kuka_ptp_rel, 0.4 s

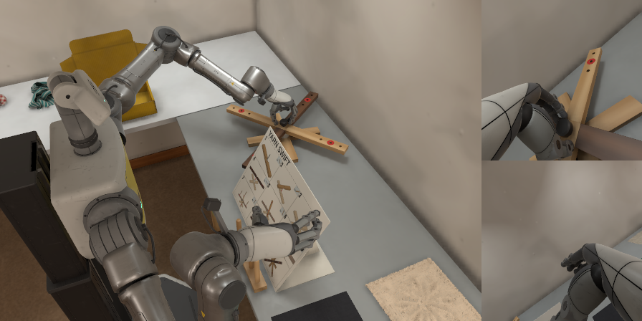R joints 13 63 55 129 -95 91 -93, 422 -368 457, 53 73 -43, 81 -59 0, 104, tips 9 -10 133, 25 112 135, 7 113 135, -11 113 131. L joints 78 70 -98 100 56 -37 62, 728 336 90, -1 0 -100, -99 12 1, 37, tips 14 -24 134, 26 -77 135, 7 -77 135, -11 -44 71. Torso joints 686. Base. Camera 193 -866 1125, 20 70 -69, 94 -33 -6

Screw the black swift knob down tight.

R: PTP_REL {A1 0.05, A2 0.05, A3 -0.03, A4 0.01, A5 0.00, A6 0.01, A7 0.06}
L: PTP_REL {A1 0.77, A2 -8.54, A3 2.72, A4 -0.82, A5 -1.58, A6 -33.66, A7 42.68}
L: GRIP(37.3)
